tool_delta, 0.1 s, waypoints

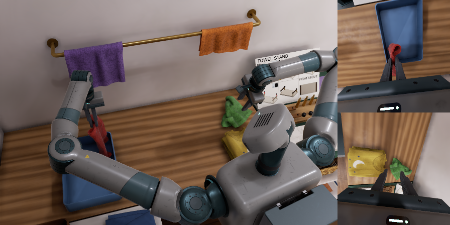R 340 1028 1017, -9 94 33, -25 -34 91, 46. L -337 1051 915, 0 100 0, -97 0 -26, 11. Base. Camera 2099, 0 73 68, 100 0 0

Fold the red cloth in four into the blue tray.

R499500500 L500518519500500500497 B500500500
